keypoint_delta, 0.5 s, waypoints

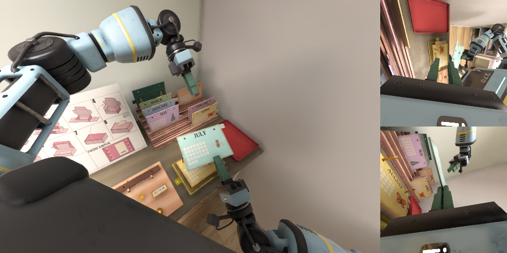R 85 367 197, -36 -32 88, 7 -95 -31, 3. L 13 248 406, 41 80 -44, 24 -56 -79, 22. Base. Head 22 47. Camera 515, 0 73 68, 100 0 0

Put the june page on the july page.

R525518514457562484453569496 L478506547514536585499512592 B500500500 E499500
